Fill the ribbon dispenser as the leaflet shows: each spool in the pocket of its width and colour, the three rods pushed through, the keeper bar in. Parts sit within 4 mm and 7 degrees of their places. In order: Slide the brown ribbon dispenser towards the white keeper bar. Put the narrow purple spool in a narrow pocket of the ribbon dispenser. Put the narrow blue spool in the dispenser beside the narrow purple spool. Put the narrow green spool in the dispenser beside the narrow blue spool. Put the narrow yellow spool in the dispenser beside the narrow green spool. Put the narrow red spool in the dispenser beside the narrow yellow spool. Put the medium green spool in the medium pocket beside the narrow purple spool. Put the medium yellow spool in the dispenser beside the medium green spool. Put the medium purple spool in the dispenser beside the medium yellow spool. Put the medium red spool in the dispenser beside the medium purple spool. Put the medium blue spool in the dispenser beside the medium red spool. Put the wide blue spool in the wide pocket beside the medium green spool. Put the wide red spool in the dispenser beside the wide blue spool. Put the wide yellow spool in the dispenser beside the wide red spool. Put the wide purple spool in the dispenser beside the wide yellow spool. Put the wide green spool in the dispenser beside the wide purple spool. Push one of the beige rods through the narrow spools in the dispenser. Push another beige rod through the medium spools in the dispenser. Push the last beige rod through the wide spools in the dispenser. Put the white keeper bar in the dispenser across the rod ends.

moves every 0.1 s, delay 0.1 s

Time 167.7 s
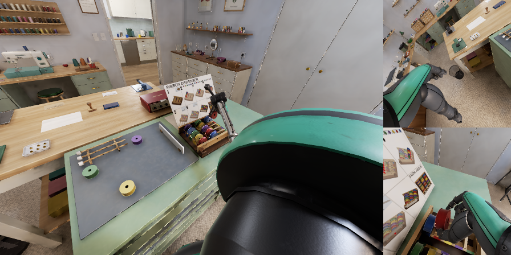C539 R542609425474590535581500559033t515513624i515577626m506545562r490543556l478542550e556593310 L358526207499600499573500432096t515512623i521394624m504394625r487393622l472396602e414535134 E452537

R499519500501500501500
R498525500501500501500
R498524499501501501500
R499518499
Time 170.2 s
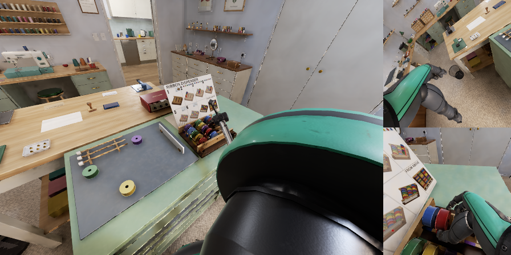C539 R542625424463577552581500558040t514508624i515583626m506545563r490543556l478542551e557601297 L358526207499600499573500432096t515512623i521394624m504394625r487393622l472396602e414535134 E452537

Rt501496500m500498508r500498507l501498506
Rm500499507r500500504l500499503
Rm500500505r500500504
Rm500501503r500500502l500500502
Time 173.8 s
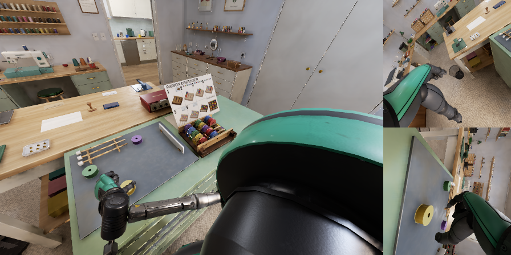C539 R439618313508564576401500511047t515504624i515589626m506544574r490540566l479540559e542604293 L358526207499600499573500432096t515512623i521394624m504394625r487393622l472396602e414535134 E452537

R501508499
R501516499
R502522499
R502523500
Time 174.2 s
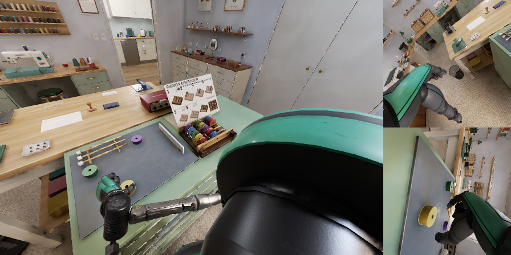C539 R439624313508565576401500511047t515504624i515589626m506544574r490540566l479540559e543605292 L358526207499600499573500432096t515512623i521394624m504394625r487393622l472396602e414535134 E452537

R502521500
R502517499
R502513499
R501511499
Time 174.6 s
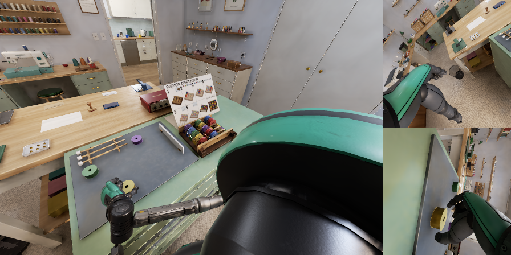C539 R439631313508564576401500511047t515504624i515589626m506544574r490540566l479540559e545605292 L358526207499600499573500432096t515512623i521394624m504394625r487393622l472396602e414535134 E452537

R501507499
hold
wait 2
Rt500506500i500495500
Rt500512500i500490500
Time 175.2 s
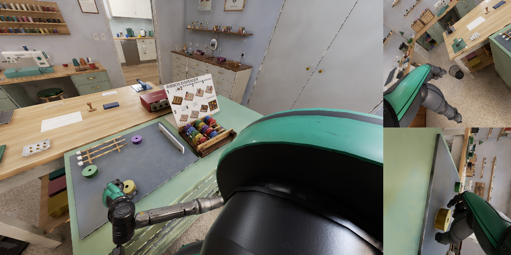C539 R439632313508565576401500511045t515505624i515588626m506544574r490540566l479540559e545605291 L358526207499600499573500432096t515512623i521394624m504394625r487393622l472396602e414535134 E452537

Rt500512500i500489500
Rt500511500i500489500
Rt500499500i501499500
Rt500503500i501495500m500500499r500500499
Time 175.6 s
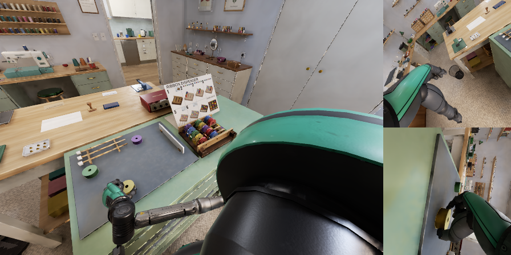C539 R439632313508565576401500511033t515513625i515580626m506544574r490540566l479540559e545605291 L358526207499600499573500432096t515512623i521394624m504394625r487393622l472396602e414535134 E452537

Rt500508499i501491499m500500497r500500497l500500498
Rt501511499i501489499
Rm500500497r500500497l501500497
Rt501513498i501487498m500500497r500500497
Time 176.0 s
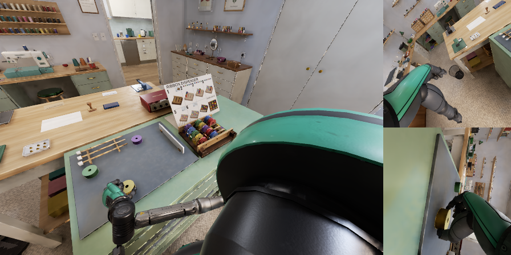C539 R439632313508564576401500511032t515514624i515579626m506544571r490540563l479540557e545605291 L358526207499600499573500432096t515512623i521394624m504394625r487393622l472396602e414535134 E452537

Rm500500497l501501498
Rm500500497r500500497l500500498
hold
R501495499m500500497r500500497l500500498
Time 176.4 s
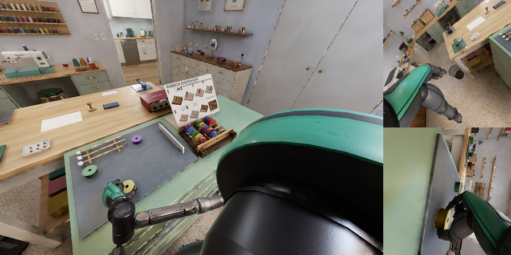C539 R439632313508565576401500511032t515514624i515578625m506544568r490540560l479540554e545605291 L358526207499600499573500432096t515512623i521394624m504394625r487393622l472396602e414535134 E452537

R501485499
R503473502500501501500
R506462506500504502500m500500497r500501498l500501498
R514461516498509506500
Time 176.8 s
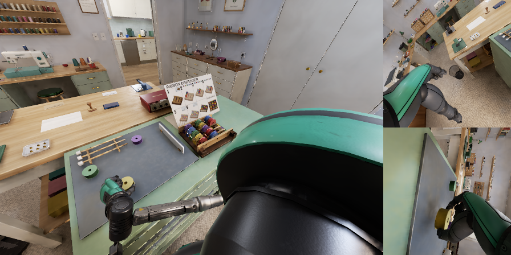C539 R440622315509565576401498513032t515514624i515578625m507544565r490540558l479540553e544605292 L358526207499600499573500432096t515512623i521394624m504394625r487393622l472396602e414535134 E452537

R525466531497515512500e505495510
R535473543496520516500m500501499r499501499l500501499e514494511
R539475548496523518500e515495508
R540477549495524519500e512497504
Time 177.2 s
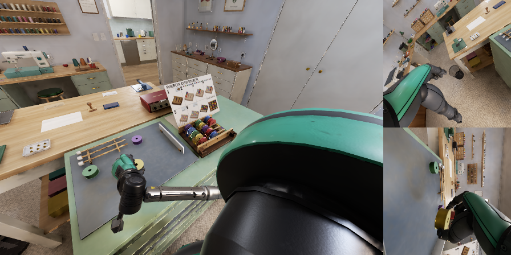C539 R453609330513572568410479539032t515514624i515578625m507545563r490541556l478542551e553603295 L358526207499600499573500432096t515512623i521394624m504394625r487393622l472396602e414535134 E452537

R540477550495525519500r500502499e508497503
R542479550495525519500e505498502
R544482550496526519500e502500500
R546487550495526520500e499502498
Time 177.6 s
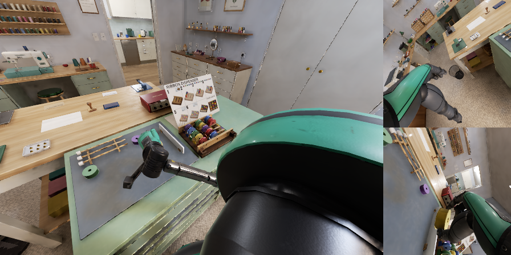C539 R470600351514581558438462568033t515514624i515578625m507545563r490543556l478542551e561601294 L358526207499600499573500432096t515512623i521394624m504394625r487393622l472396602e414535134 E452537

R548491549495526520500e496503496
R551495548495526520500e492504496
R552499547495527520500e488505497
R553503546495527520500e483505500
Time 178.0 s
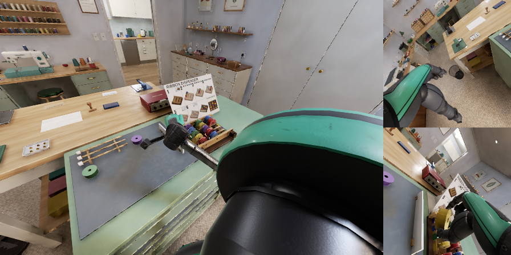C539 R490597371508588547480455587033t515514624i515578625m507545563r490543556l478542551e564602289 L358526207499600499573500432096t515512623i521394624m504394625r487393622l472396602e414535134 E452537

R554505545494526520500e479505503
R555508544494526521500e476504507
R555510543495526521500e474503513
R555513542495526520500e474501518
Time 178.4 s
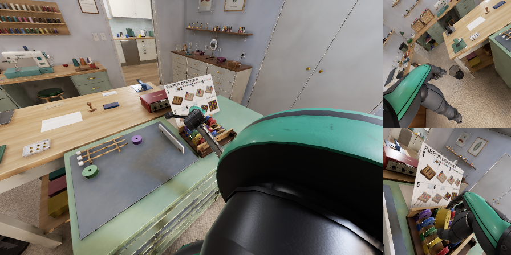C539 R512599389496592539526463589033t515514624i515578625m507545563r490543556l478542551e560604287 L358526207499600499573500432096t515512623i521394624m504394625r487393622l472396602e414535134 E452537

R555514542494526520500e473498524
R554515540495525520500e473494529
R552516538495525519500e476491532
R548516534495522517500
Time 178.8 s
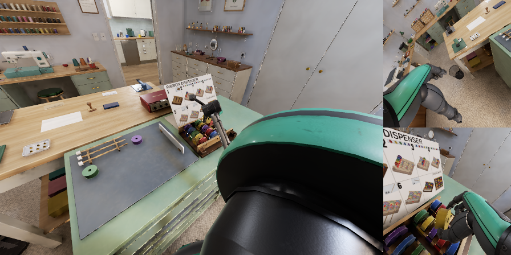C539 R533604406483592535564483575033t515514624i515578625m507545563r490543556l478542551e553603294 L358526207499600499573500432096t515512623i521394624m504394625r487393622l472396602e414535134 E452537

R541514528496519514500
R531512520497514511500
R521508513498510508500
R512506507499506505500
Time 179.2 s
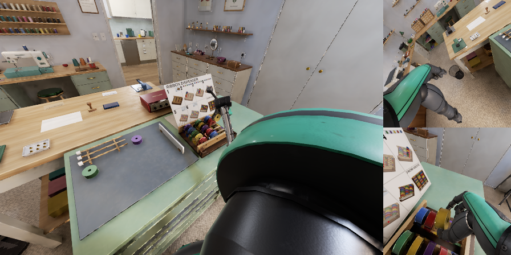C539 R547608416475590535580499560033t515514624i515578625m507545563r490543556l478542551e550600302 L358526207499600499573500432096t515512623i521394624m504394625r487393622l472396602e414535134 E452537

hold
hold
hold
R501501499
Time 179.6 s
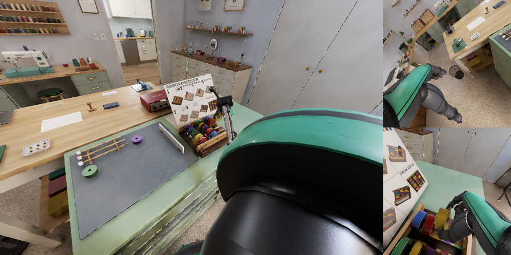C539 R548609417474590536581500559033t515514624i515578625m507545563r490543556l478542551e550599302 L358526207499600499573500432096t515512623i521394624m504394625r487393622l472396602e414535134 E452537

R501502499
R500509500
R498517500
R497522501501500501500
R497523501
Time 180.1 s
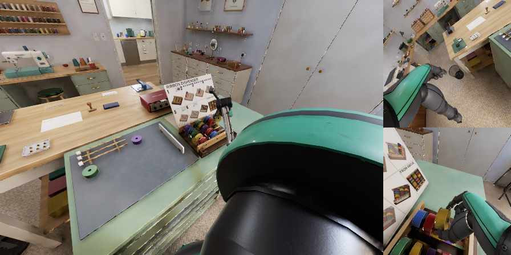C539 R547613417474590536581500559033t515514624i515578625m507545563r490543556l478542551e549600301 L358526207499600499573500432096t515512623i521394624m504394625r487393622l472396602e414535134 E452537

R499519500
R500514499
R501509499
R500506499
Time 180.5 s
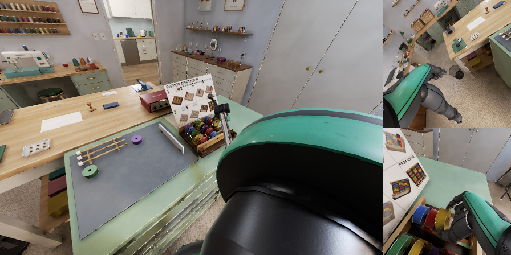C539 R546620418474589536581500559033t515514624i515578625m507545563r490543556l478542551e549601300 L358526207499600499573500432096t515512623i521394624m504394625r487393622l472396602e414535134 E452537

R500505499501500501500
R500505499502500501500
R502506497504500503500
R504506496506500505500
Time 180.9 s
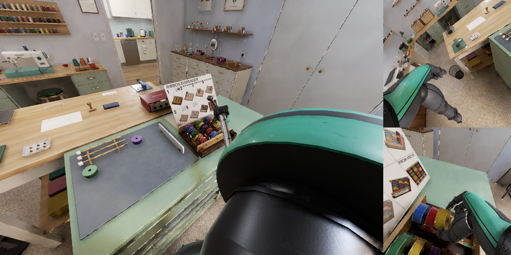C539 R546622418473588538581500559033t515514624i515578625m507545563r490543556l478542551e548602298 L358526207499600499573500432096t515512623i521394624m504394625r487393622l472396602e414535134 E452537

R505507495508500506500
R504508494508500506500
R504508494508500506500
R503507495507500506500
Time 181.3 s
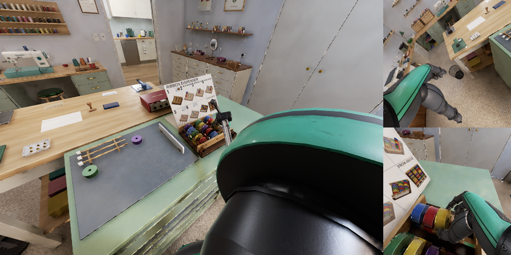C539 R547624417466581547581500559033t515514624i515578625m507545563r490543556l478542551e549604291 L358526207499600499573500432096t515512623i521394624m504394625r487393622l472396602e414535134 E452537

Re497499503
R502502498502500502500
hold
hold
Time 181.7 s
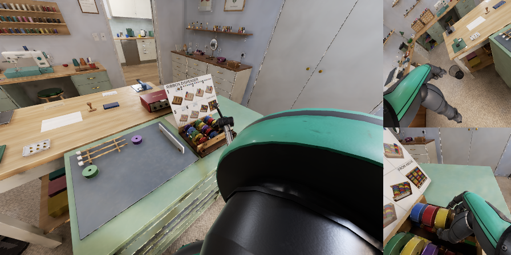C539 R547625416462577552581500559033t515514624i515578625m507545563r490543556l478542551e550605289 L358526207499600499573500432096t515512623i521394624m504394625r487393622l472396602e414535134 E452537

Rt501509499i500491499
Rt500503500i500497500
Rt500499500i500501500
Rt500499500i501501500
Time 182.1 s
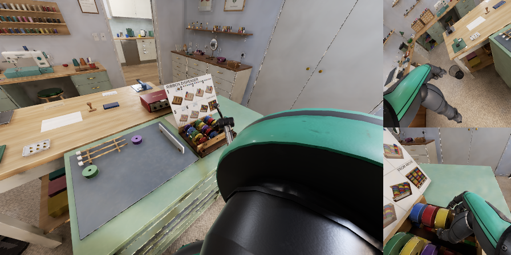C539 R547625416462577552581500559034t515513624i514579626m507545563r490543556l478542551e550605289 L358526207499600499573500432096t515512623i521394624m504394625r487393622l472396602e414535134 E452537

Rt500498500i500502500
Rt500498500i500502500
Rt500495500i500506500m500500502r500499501l500499501
Rt500493500i500508500m500499506r500499502
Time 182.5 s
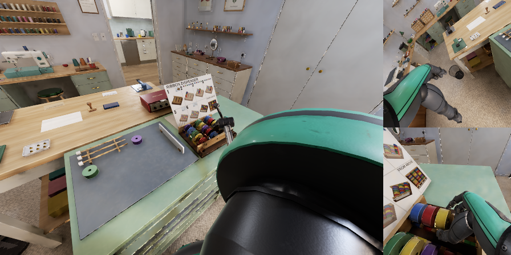C539 R547625416462577552581500559037t515511624i515581626m507545563r490543556l478542551e550605289 L358526207499600499573500432096t515512623i521394624m504394625r487393622l472396602e414535134 E452537

Rt500495500m500498507r500498506l501498505
Rm500499507r500499504l501499503
Rm500500506r500497505l501499506
Rr500499505l500499504
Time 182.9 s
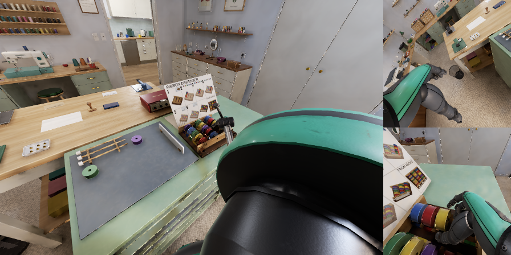C539 R547625416462577552581500559046t515505624i515589626m507543571r490541561l479540555e550605289 L358526207499600499573500432096t515512623i521394624m504394625r487393622l472396602e414535134 E452537

R501499499l500499504
R501491499m500500501r500501503l500500502
R501481499
R500470498500500499500
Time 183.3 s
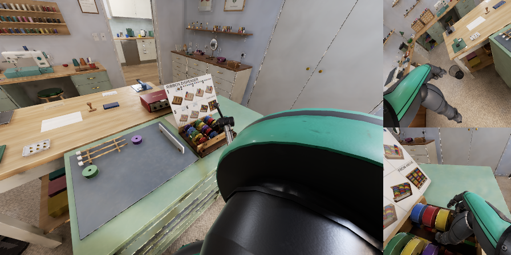C539 R547622416462577552581500559046t515505624i515589626m506544574r490540565l478539559e550605290 L358526207499600499573500432096t515512623i521394624m504394625r487393622l472396602e414535134 E452537

R495464497499498498500
R480468494499493492500
R463478490499488486500
R449489486499484480500e495496512
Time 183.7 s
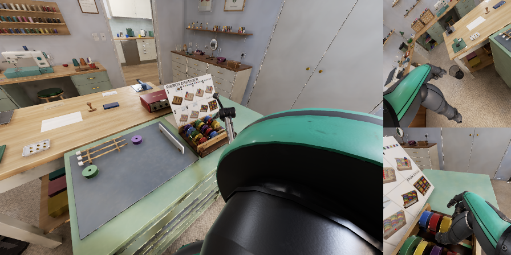C539 R541609415466580549577494564046t515505624i515589626m506543574r490540566l478539559e550604292 L358526207499600499573500432096t515512623i521394624m504394625r487393622l472396602e414535134 E452537

R441496484498481477500e495495513
R438499483498480476500e491494517
R437500483498480477500e486493520
R437501483498480477500
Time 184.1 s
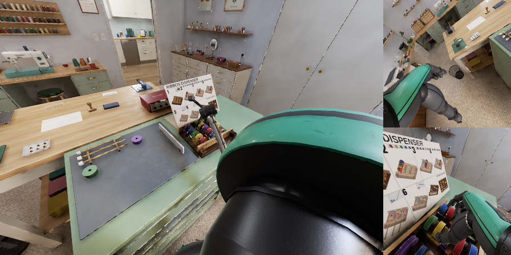C539 R517607409483590539552474582046t515505624i515589626m506543574r490540566l478539559e550603295 L358526207499600499573500432096t515512623i521394624m504394625r487393622l472396602e414535134 E452537

R438503483498479477500
R438505482498479477500
R438506482498480477500
R438507482499480476500
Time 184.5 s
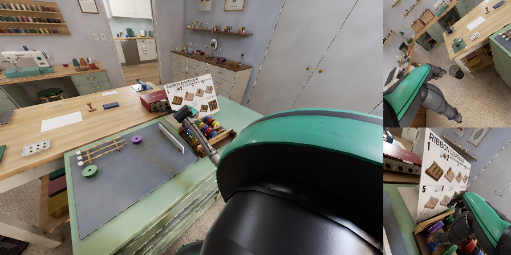C539 R491608402505594535514465593046t515505624i515589626m506543574r490540566l478539559e543600301 L358526207499600499573500432096t515512623i521394624m504394625r487393622l472396602e414535134 E452537

R438508481499480477500
R439510481498480477500
R439510481498480477500
R439511481498480477500
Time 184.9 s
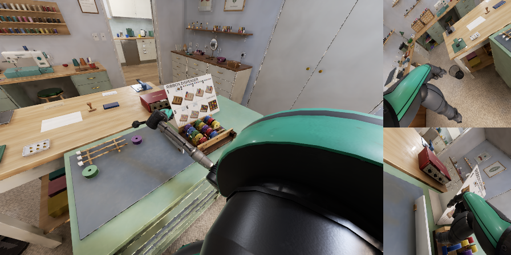C539 R465612395528589537476469592046t515505624i515589626m506543574r490540566l478539559e530596307 L358526207499600499573500432096t515512623i521394624m504394625r487393622l472396602e414535134 E452537

R439511481498480477500
R441511481498480478500e445468511
R446511481498481480500e446463510
R457509485498485483500
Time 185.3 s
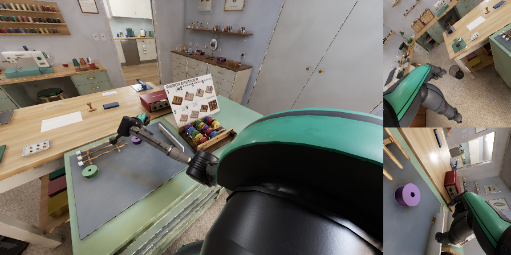C539 R440616388545577545443486581046t515505624i515589626m506543574r490540566l478539559e512587310 L358526207499600499573500432096t515512623i521394624m504394625r487393622l472396602e414535134 E452537

R464504487499487488500
R473501488499490493500
R482499490500493496500
R493499494
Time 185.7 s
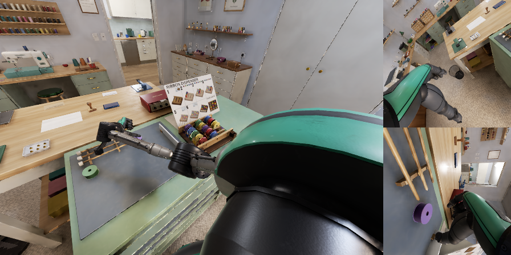C539 R425617384550569552429499570046t515505624i515589626m506543574r490540566l478539559e501581309 L358526207499600499573500432096t515512623i521394624m504394625r487393622l472396602e414535134 E452537

hold
hold
R500494497500499502500
hold
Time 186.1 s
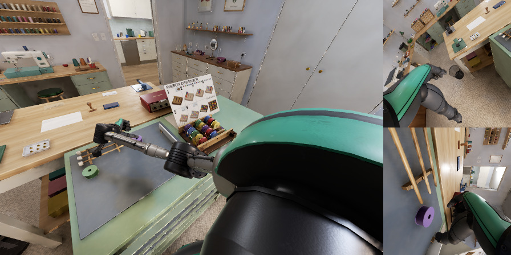C539 R425619384551568552428500570046t515505624i515589626m506543574r490540566l478539559e501581308 L358526207499600499573500432096t515512623i521394624m504394625r487393622l472396602e414535134 E452537

hold
hold
hold
R499500496
R499507495501499503500
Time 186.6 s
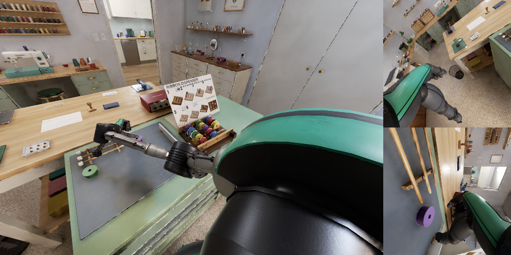C539 R425619384551568552428501570046t515505624i515589626m506543574r490540566l478539559e501581308 L358526207499600499573500432096t515512623i521394624m504394625r487393622l472396602e414535134 E452537

R499511495
R499512495501498503500
R498509495
R497505494501498503500
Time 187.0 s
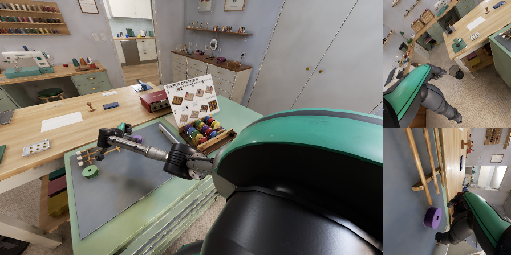C539 R425627384551568552428500569046t515505624i515589626m506543574r490540566l478539559e500581307 L358526207499600499573500432096t515512623i521394624m504394625r487393622l472396602e414535134 E452537

R497501494
R497499494
hold
R496490495502498504500
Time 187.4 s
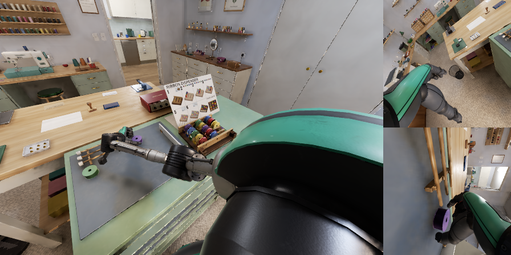C539 R425632384551568552428501569046t515505624i515589626m506543574r490540566l478539559e499581306 L358526207499600499573500432096t515512623i521394624m504394625r487393622l472396602e414535134 E452537

hold
hold
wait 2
Rt500506500i500495500
Rt500512500i500490500
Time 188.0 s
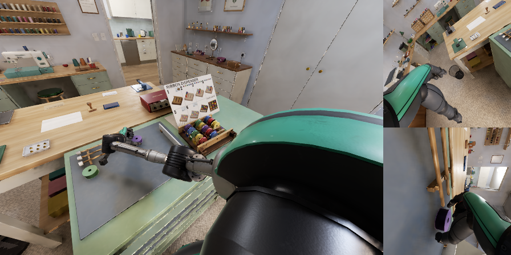C539 R425632384550568553428500569046t515505624i515589626m506543574r490540566l478539559e500582306 L358526207499600499573500432096t515512623i521394624m504394625r487393622l472396602e414535134 E452537

Rt500512500i500489500
Rt500511500i500489500
Rt500499500i501499500
Rt500503500i501495500m500500499r500500499l500500499
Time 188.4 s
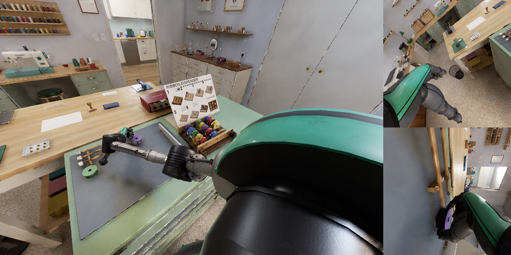C539 R425632384550568553428500569033t515514625i514580626m506543574r490540566l478539559e500582306 L358526207499600499573500432096t515512623i521394624m504394625r487393622l472396602e414535134 E452537

Rt500508499i501491499m500500497r500500497l501500497
Rt501511499i501489499
Rt501513498i501488498m500500497r500500497
Ri501488498m500500497r500500497l501500498
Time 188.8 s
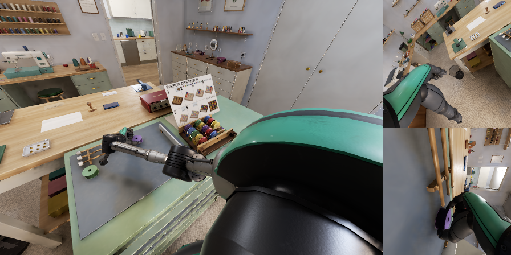C539 R425632384550568553428500569032t515514624i515579626m507544571r490540563l479539557e500582306 L358526207499600499573500432096t515512623i521394624m504394625r487393622l472396602e414535134 E452537

Rm500500497l500500498
Rm500500497r500500497l500500498
Rm500500497r500500497l500500498
hold
R495487494m500500497r500501498l500501498
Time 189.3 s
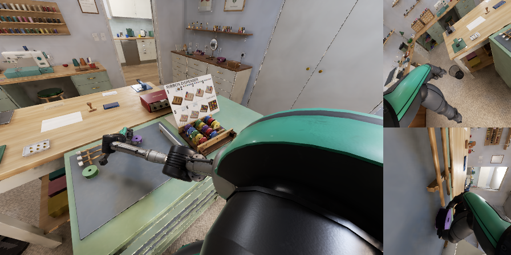C539 R425632384550568553428500569032t515514624i515579625m507544566r491540558l479540553e500582306 L358526207499600499573500432096t515512623i521394624m504394625r487393622l472396602e414535134 E452537

hold
hold
R496478495m500501498r499501499l500501499
R498469496501499503500
R503460498500501503500
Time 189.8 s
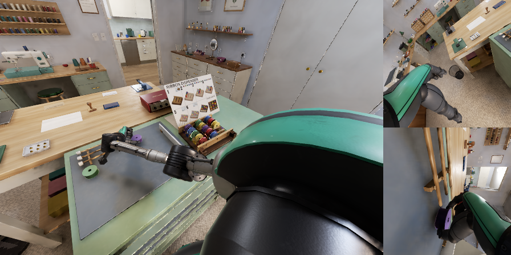C539 R426628384551568553428500569032t515514624i515579625m507544563r490541557l478541552e501582307 L358526207499600499573500432096t515512623i521394624m504394625r487393622l472396602e414535134 E452537

R510455500500503505500r500501499l500501499
R527457505501508510500
R543462508502514515500
R554468511501518519500
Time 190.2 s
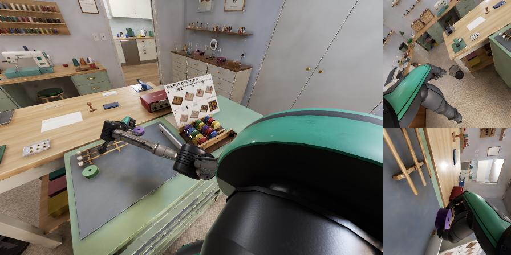C539 R436613386548574548437491577032t515514624i515579625m507545563r490542556l478542551e512586311 L358527207499600499573500432096t515512623i521394624m504394625r487393622l472396602e414535134 E452537

R559472513501519520500
R562476514501520519500e526504509
R563477514501521519500
R565480514501522520500
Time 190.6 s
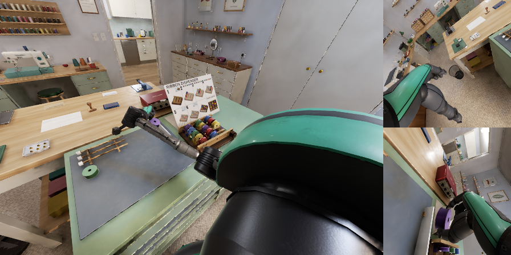C539 R460602391536586538465475590032t515514624i515579625m507545563r490542556l478542551e529592313 L358526207499600499573500432096t515512623i521394624m504394625r487393622l472396602e414535134 E452537

R566485514501522520500
R567492514500522520500
R568496514500522521500
R569501513501522521500
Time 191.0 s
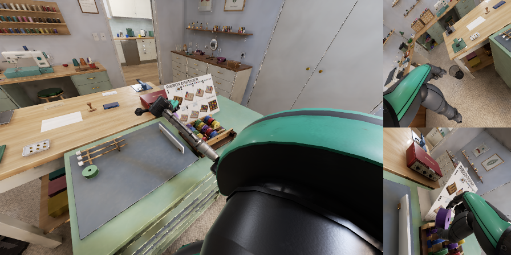C539 R486597397519594530503469595032t515514624i515579625m507545563r490542556l478542551e543596309 L358526207499600499573500432096t515512623i521394624m504394625r487393622l472396602e414535134 E452537

R569505513501522521500
R568508513501522521500
R567511512501522521500
R567513512501522521500t502513499r500501500
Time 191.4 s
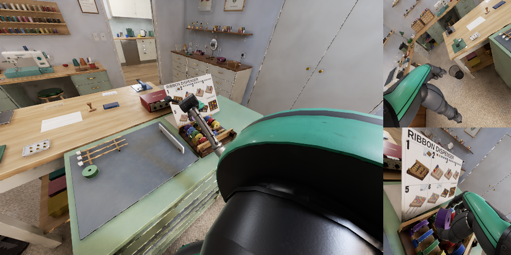C539 R513599402498596529540474588032t515514624i515579625m507545563r490542556l478542551e551600301 L358526207499600499573500432096t515512623i521394624m504394625r487393622l472396602e414535134 E452537

R566515512501521521500e501503495
R564517511501520520500e499501498
R561518510501520519500e496500501
R551516508501517516500
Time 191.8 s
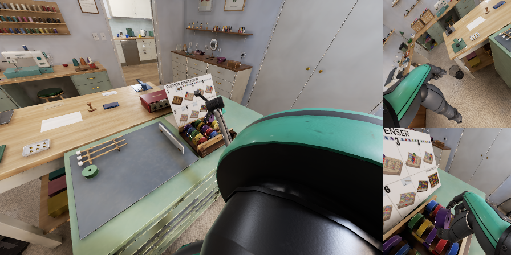C539 R539605407479592534569489571032t516514624i515579625m507545563r490543556l478542551e554602295 L358526207499600499573500432096t515512623i521394624m504394625r487393622l472396602e414535134 E452537

R541513506501514513500
R529510504500510509500
R519507502500506506500
R510503501
